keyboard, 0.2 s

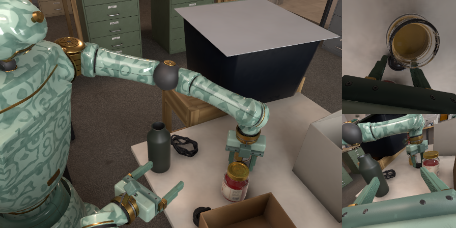R -17 594 495, 63 9 77, 78 1 -63, 95. L 227 702 632, 1 100 0, 97 -1 -25, 52. Camera 723, 0 62 79, 100 0 0

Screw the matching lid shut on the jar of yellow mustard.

L> f5 x40
